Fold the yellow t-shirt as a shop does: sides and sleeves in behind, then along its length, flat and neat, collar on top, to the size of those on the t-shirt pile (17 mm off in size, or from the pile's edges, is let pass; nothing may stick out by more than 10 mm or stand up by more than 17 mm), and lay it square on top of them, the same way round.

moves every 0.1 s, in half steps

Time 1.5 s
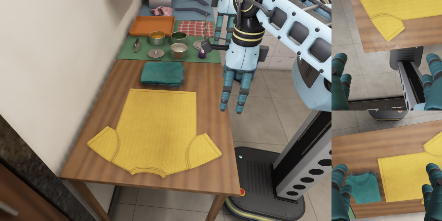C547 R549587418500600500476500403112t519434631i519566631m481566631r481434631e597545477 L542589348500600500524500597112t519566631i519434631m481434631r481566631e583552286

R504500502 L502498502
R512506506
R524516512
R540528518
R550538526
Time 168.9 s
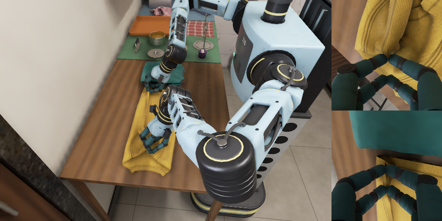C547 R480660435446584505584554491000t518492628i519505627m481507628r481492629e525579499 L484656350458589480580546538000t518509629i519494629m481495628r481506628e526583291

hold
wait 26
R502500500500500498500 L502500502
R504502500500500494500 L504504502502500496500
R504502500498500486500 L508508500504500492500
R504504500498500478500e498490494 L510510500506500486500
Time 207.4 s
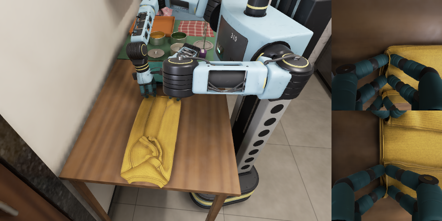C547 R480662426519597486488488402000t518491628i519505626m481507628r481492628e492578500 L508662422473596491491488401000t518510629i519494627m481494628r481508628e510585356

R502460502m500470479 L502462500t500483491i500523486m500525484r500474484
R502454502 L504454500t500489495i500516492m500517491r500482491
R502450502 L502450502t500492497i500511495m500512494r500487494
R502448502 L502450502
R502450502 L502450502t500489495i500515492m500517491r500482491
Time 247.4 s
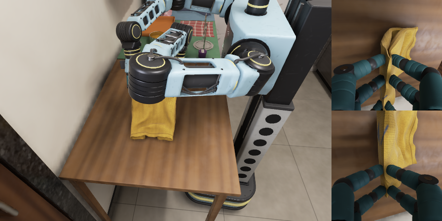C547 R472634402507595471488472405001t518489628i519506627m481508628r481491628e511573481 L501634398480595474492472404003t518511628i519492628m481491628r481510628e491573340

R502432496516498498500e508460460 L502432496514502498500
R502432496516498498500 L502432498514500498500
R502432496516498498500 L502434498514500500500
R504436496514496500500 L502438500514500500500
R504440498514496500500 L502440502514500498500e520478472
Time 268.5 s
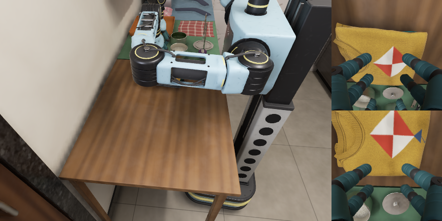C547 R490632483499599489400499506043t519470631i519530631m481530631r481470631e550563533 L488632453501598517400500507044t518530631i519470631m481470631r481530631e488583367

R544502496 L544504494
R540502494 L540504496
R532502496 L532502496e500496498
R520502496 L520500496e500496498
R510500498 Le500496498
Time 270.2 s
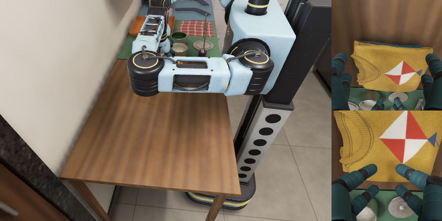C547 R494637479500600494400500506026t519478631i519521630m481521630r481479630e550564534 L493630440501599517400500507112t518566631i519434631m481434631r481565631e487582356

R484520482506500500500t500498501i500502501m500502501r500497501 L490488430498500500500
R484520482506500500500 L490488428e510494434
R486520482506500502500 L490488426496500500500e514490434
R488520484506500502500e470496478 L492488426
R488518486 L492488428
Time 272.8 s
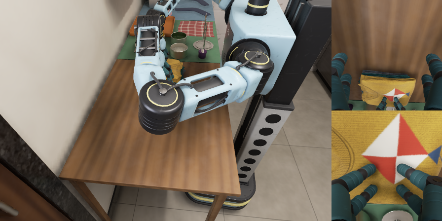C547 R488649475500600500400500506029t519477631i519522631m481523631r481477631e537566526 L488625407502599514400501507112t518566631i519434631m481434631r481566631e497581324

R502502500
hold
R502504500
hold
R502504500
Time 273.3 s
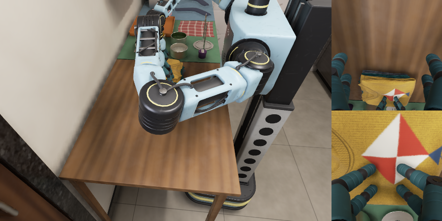C547 R488650475500600500400500506029t519477631i519522631m481523631r481477631e537566526 L488625407502599514400501507112t518566631i519434631m481434631r481566631e497581324

hold
R502502500
R502502500
hold
hold
Ri500501500
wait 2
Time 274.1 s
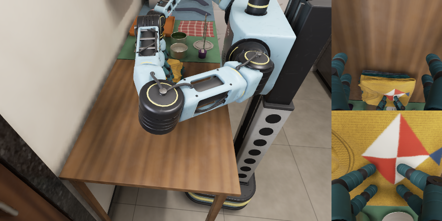C547 R489651475500600500400500506030t519477631i519523631m481523631r481477631e537566526 L488625407502599514400501507112t518566631i519434631m481434631r481566631e497581324

hold
R502492500
R502484500
R502474500
R502468496
R502468486
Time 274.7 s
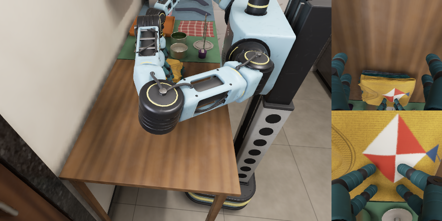C547 R488647475500600500400500506030t519477631i519523631m481523631r481477631e538565527 L488625407502599514400501507112t518566631i519434631m481434631r481566631e497581324

R500472472
R498480454
R498488440
R498496432e460490456
R496502432e458492452
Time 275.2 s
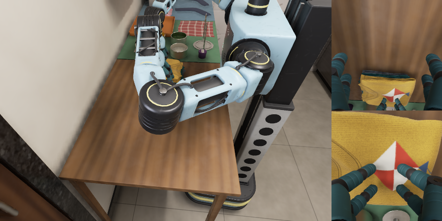C547 R488643465500600501400500506030t519477631i519523631m481523631r481477631e533563521 L488625407502599514400501507112t518566631i519434631m481434631r481566631e497581324

R498510438
R498516450498500500500
R500524470
R502528488
R502528500
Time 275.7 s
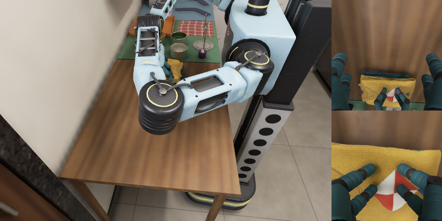C547 R487647455500600500400500506030t519477631i519523631m481523631r481477631e527564514 L488625407502599514400501507112t518566631i519434631m481434631r481566631e497581324

R502522502
R502514502
hold
hold
hold
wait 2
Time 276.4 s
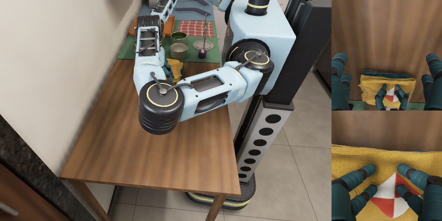C547 R487650455500600500400500506030t519477631i519523631m481523631r481477631e526565514 L488625407502599514400501507112t518566631i519434631m481434631r481566631e497581324

R502500500
hold
R502502500
hold
R502502500
R502502500t500500499
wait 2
R502502500
hold
Rt500501500i500496499m500497499r500504499
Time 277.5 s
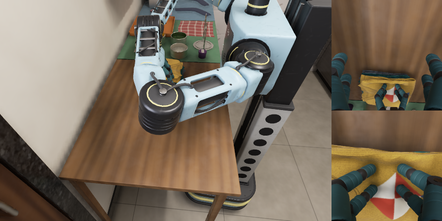C547 R487651455500600500400500506030t519477630i519523631m481523631r481477631e526566514 L488625407502599514400501507112t518566631i519434631m481434631r481566631e497581324

Rt500504499i500491498m500491498r500509498
Rt500508498i500486496m500487496r500514496
Ri500489497m500489497r500511497
Rt500504500i500495499m500495499r500505499
Rt500500501i500500501m500500501r500500501
R502498500i500503502m500502502r500498502
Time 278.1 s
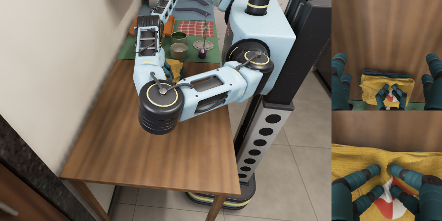C547 R487651455500600500400500506012t519484629i519512629m481513629r481487629e526566514 L488625407502599514400501507112t518566631i519434631m481434631r481566631e497581324

R502492500t500499501i500503502r500498502
R502484500m500502501r500498501
R502474500i500502501
R504466500
R512464498m500501501
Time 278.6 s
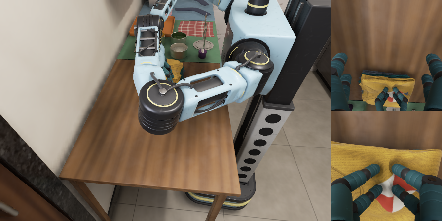C547 R487646455500600500400500506016t519483630i519515630m481515630r481485630e527564515 L488625407502599514400501507112t518566631i519434631m481434631r481566631e497581324

R526470496t500495501i500507501m500506501r500493501
R544480494t500494501i500508501m500508501r500492501
R548488494
R534494496m500504500
hold
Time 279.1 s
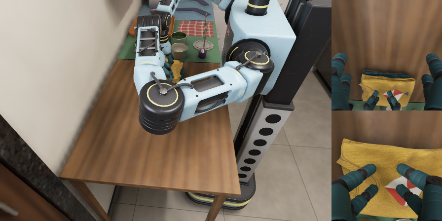C547 R495643454500600500400500506029t519477631i519522631m481523631r481478631e530562517 L488625407502599514400501507112t518566631i519434631m481434631r481566631e497581324

hold
Rr500499500
hold
R502500500
R502502500
R502504500
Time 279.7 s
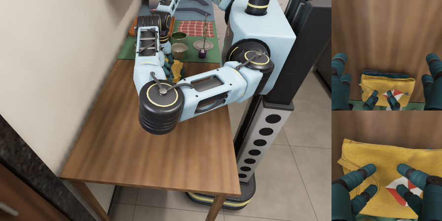C547 R495643454500600500400500506029t519477631i519523631m481523631r481477631e530562517 L488625407502599514400501507112t518566631i519434631m481434631r481566631e497581324

R502504500
R502504500
R502504500
R502504500
hold
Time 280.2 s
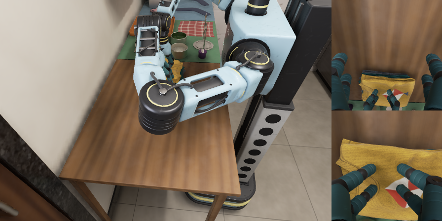C547 R495644454500600500400500506029t519477631i519523631m481523631r481477631e529562517 L488625407502599514400501507112t518566631i519434631m481434631r481566631e497581324

R502504500
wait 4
R502500500
hold
hold
R506496502t500505500i500495500m500495500r500505500
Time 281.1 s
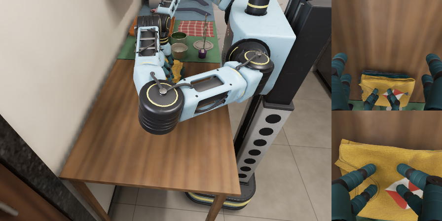C547 R495645454500600500400500506029t519477631i519523631m481523631r481477631e529563517 L488625407502599514400501507112t518566631i519434631m481434631r481566631e497581324

R518490506
R534484510t500505500i500495500r500505500
R550476516t500505500i500495500m500495500r500505500
R562472522t500505500i500495500m500495500r500505500
R566472526t500505500i500495500r500505500
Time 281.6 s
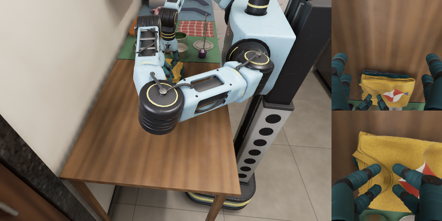C547 R504641457499600500400499506014t519485631i519515631m481516631r481484631e534561522 L488625407502599514400501507112t518566631i519434631m481434631r481566631e497581324

R562476528t500505500i500495500m500495500r500505500
R548482528t500504500i500495500m500495500r500505500
R534488524t500503500r500504500
R520494520t500506498i500491497m500492497r500509497e524496514
R510498514t500501500i500499500m500499500r500501500e514496508
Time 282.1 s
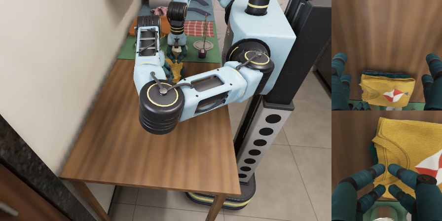C547 R512638463500600499400500506000t519492630i519508630m481509630r481492630e543561529 L488625407502599514400501507112t518566631i519434631m481434631r481566631e497581324

Rm500499500
hold
R502498500m500501501
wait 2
R502512500
R504526498
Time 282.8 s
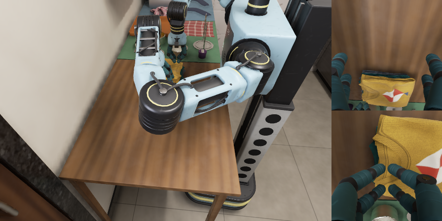C547 R512638463500600500400500506002t519491631i519509631m481510631r481490631e544560529 L488625407502599514400501507112t518566631i519434631m481434631r481566631e497581324

R504540498
R504548498
R504552498500500502500
R504552496
R504548496
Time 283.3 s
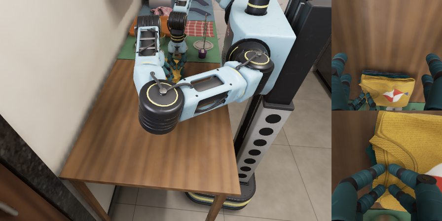C547 R512648463500600500400500506002t519491631i519509631m481510631r481490631e540564528 L488625407502599514400501507112t518566631i519434631m481434631r481566631e497581324

R504540498
R504526498
hold
hold
hold
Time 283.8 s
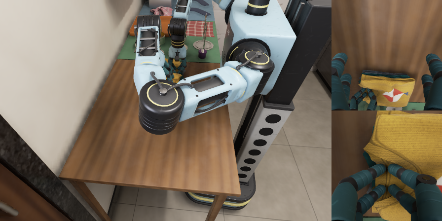C547 R513654463499600500400499506002t519491631i519509631m481510631r481491631e538567527 L488625407502599514400501507112t518566631i519434631m481434631r481566631e497581324

hold
hold
R502500500
Rt500499500
Rm500499500
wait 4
R502500500
hold
Rt499499501r500499501
R504500500
R506500502
hold
R508500504
R510500504
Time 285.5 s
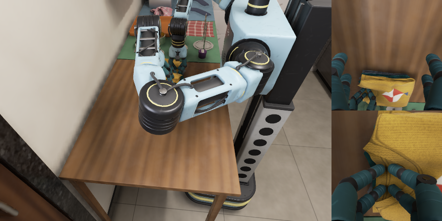C547 R513653463499600500400499506003t518490632i519510631m481509631r481491631e539567528 L488625407502599514400501507112t518566631i519434631m481434631r481566631e497581324

R510500504t501500500
R510500504
R510502504m500500499
R508502504r500498501
R508500504
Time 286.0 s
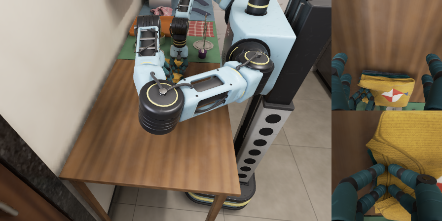C547 R515653464499600500400499506003t519490632i519510631m481510631r481492631e540567529 L488625407502599514400501507112t518566631i519434631m481434631r481566631e497581324

Rr500497501
R504500502
Rm500500501
Rr500497501
hold
Rr500497501
hold
R502496500r500496501
R502490500
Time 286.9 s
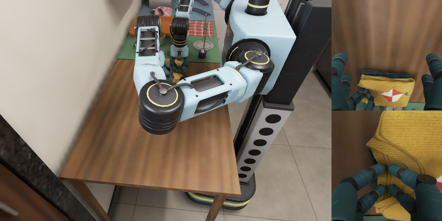C547 R515653464500600500400500506003t519490632i519510631m481510631r481491631e540567529 L488625407502599514400501507112t518566631i519434631m481434631r481566631e497581324

R502480500500500498500
R502470500r500498500
R500462496r500501500
R496458492r500502499
R490462486
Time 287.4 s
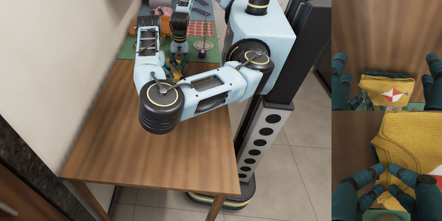C547 R515647464500600500400500506003t519490632i519510631m481510631r481488632e542565530 L488625407502599514400501507112t518566631i519434631m481434631r481566631e497581324

R484466478
R478474470r500501500
R472480466r500501500
R468486462
R468492462
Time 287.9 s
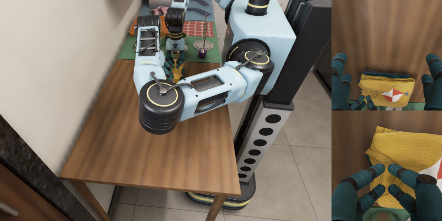C547 R509641458501600500400501506003t519490632i519510631m481510631r481490631e537562524 L488625407502599514400501507112t518566631i519434631m481434631r481566631e497581324

R472496466e468490466
R476498474
R486500482
R494500492
hold
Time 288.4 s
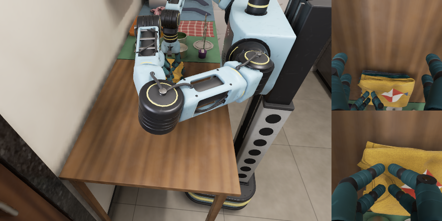C547 R505641452501600500400501506003t519490632i519510631m481510631r481490631e532560519 L488625407502599514400501507112t518566631i519434631m481434631r481566631e497581324

hold
hold
R504500494 L502496492
R504502486 L500492482502500500500
R506502474 L498488472
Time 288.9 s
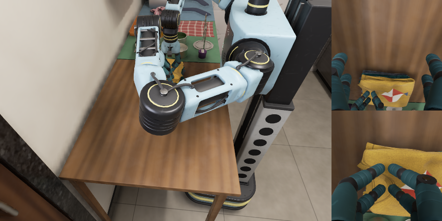C547 R505641451500600500400500506003t519490632i519510631m481510631r481490631e531560518 L488625406502599514400501507112t518566631i519434631m481434631r481566631e498581323

R508502464 L498484464504500500500
R510502456 L498482460504500500500
R512502450 L498482456504500500500
R512504448 L498482456504500500500
R512506448 L498480456504500500500
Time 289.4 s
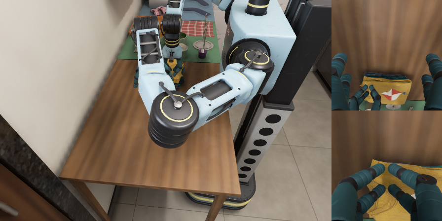C547 R506642442501600500400501506003t519490632i519510631m481510631r481490631e525560511 L487621397501598518400500507112t518566631i519434631m481434631r481566631e504581315

R510510452 L498482458504500498500
R510512458 L498482462
R510514468e484500466 L498486466502500500500
R510516474 L498488474502500500500
R510520482 L500492484
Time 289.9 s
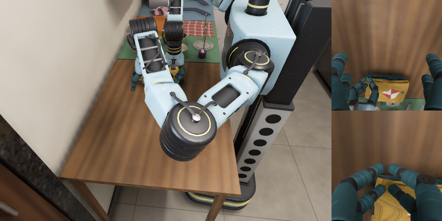C547 R508645433501600500400501506003t519490632i519510631m481510631r481490631e521560502 L486618389502598521400501507112t518566631i519434631m481434631r481566631e510581308

R508524486
R506528494
R504532498
R502534500
R502534502
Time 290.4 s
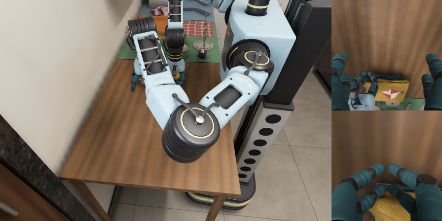C547 R509651431501600500400501506003t519490632i519510631m481510631r481490631e518563499 L486617388502598521400501507112t518566631i519434631m481434631r481566631e511581307

R502528502
R504520504
R504512506
R504506510
R504502512
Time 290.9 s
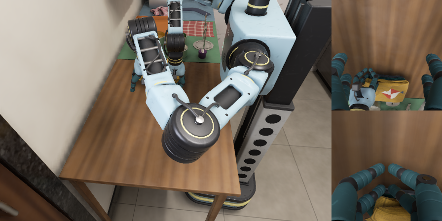C547 R509656432501600500400501506003t519490632i519510631m481510631r481490631e517566499 L486617388502598521400501507112t518566631i519434631m481434631r481566631e511581307

R502500514
R502500516
R504500516
R504500514
R504498514
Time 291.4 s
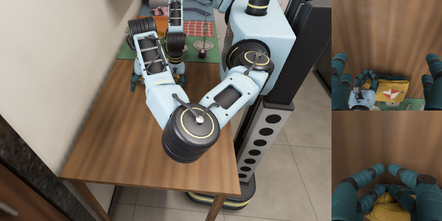C547 R509656435500600500400500506003t519490632i519510631m481510631r481490631e519565502 L486617388502598521400501507112t518566631i519434631m481434631r481566631e511581307

R504498512
R504500510
R502500508
R502500506
hold
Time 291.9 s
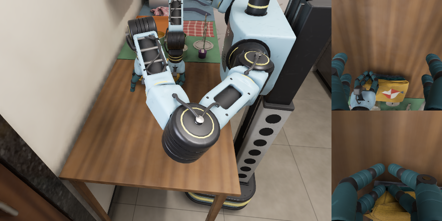C547 R509656437500600500400500506003t519490632i519510631m481510631r481490631e519565504 L486617388502598521400501507112t518566631i519434631m481434631r481566631e511581307

hold
R502498496
R502498490
R500496482
R500492478
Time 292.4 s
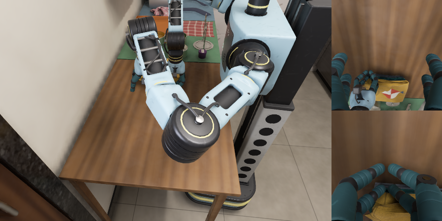C547 R509655434501600500400501506003t519490632i519510631m481510631r481490631e519565502 L486617388502598521400501507112t518566631i519434631m481434631r481566631e511581307

R498476480e496488480
R498460486
R496448494
R494446502
R492454510
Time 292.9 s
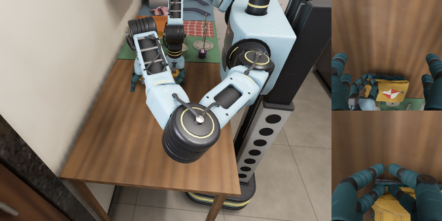C547 R508646432500600500400500506003t519490632i519510631m481510631r481490631e520562501 L486617388502598521400501507112t518566631i519434631m481434631r481566631e511581307

R492464514
R496478512
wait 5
R502500502
L502498502
hold
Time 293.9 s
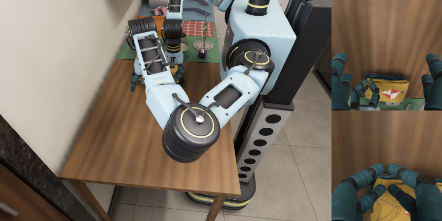C547 R507643434500600500400500506003t519490632i519510631m481510631r481490631e521560504 L486617388502598521400501507112t518566631i519434631m481434631r481566631e511581307

R502500502
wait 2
R500498516
R498498532
R496496548 L504498502
R496496558e530498546
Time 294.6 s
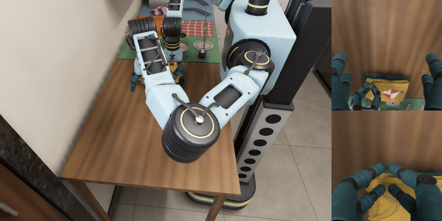C547 R506643440500600500400500506003t519490632i519510631m481510631r481490631e524560508 L486617388502598521400501507112t518566631i519434631m481434631r481566631e511581307

R494494564
R494494564
R494496558
R496496546
R498498530
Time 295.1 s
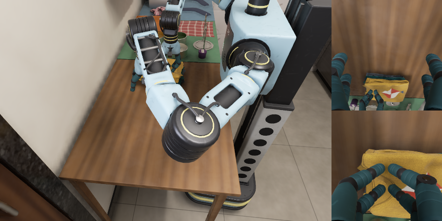C547 R505642452500600499400500506003t519490632i519510631m481510631r481490631e531561518 L486617388502598521400501507112t518566631i519434631m481434631r481566631e511581307

hold
hold
hold
hold
R502510500
